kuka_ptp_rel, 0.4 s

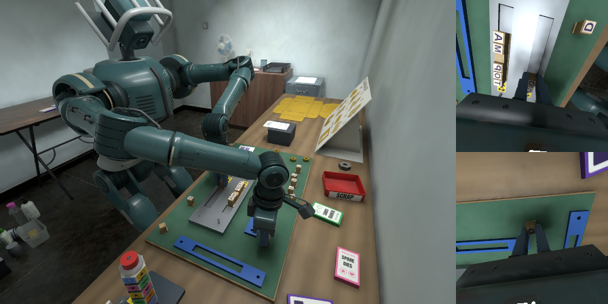R joints 95 22 -117 55 -71 73 19, 606 -205 41, 0 0 -100, 17 -99 0, 16. L joints 100 1 -110 91 -83 70 -2, 408 -66 52, 6 0 -100, -100 -1 -6, 16. Torso joints 339. Base. Camera 697 -571 511, -40 77 -51, 89 45 -2

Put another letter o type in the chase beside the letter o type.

R: PTP_REL {A1 -0.03, A2 -0.03, A3 0.00, A4 -0.07, A5 0.01, A6 0.01, A7 -0.03}
R: GRIP(0.0)
L: PTP_REL {A1 -1.28, A2 0.11, A3 0.61, A4 -2.56, A5 2.28, A6 1.16, A7 -3.16}
L: GRIP(0.0)
